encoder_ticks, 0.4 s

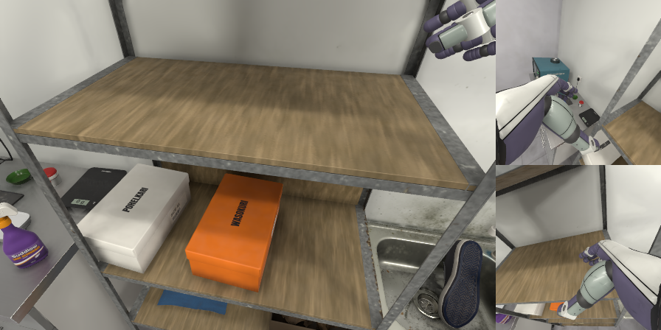R joints 65 73 -17 137 -95 87 -70, 388 -209 656, 32 71 -63, 86 -50 -13, 93, tips 15 -10 122, 21 103 119, 4 105 123, -13 105 119, -28 101 98. L joints -3 72 54 132 65 -94 97, 389 433 655, 69 -36 -63, -49 -87 -4, 93, tips 15 10 122, 21 -103 119, 4 -105 123, -13 -106 119, -28 -101 98. Torso joints 688. Camera 112 -5 720, 78 -5 -62, -6 -100 0
2783,2883,1858,3610,973,3040,1248,93,15,-10,122,21,103,119,4,105,123,-13,105,119,-28,101,98,2016,2866,2663,3549,2784,981,3148,93,15,10,122,21,-103,119,4,-105,123,-13,-106,119,-28,-101,98,688

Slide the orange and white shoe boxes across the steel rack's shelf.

2790,2858,1842,3599,1114,3090,1420,93,15,-10,122,21,103,119,4,105,123,-13,105,119,-28,101,98,1994,2830,2622,3564,2754,1015,3153,93,15,10,122,21,-103,119,4,-105,123,-13,-106,119,-28,-101,98,688
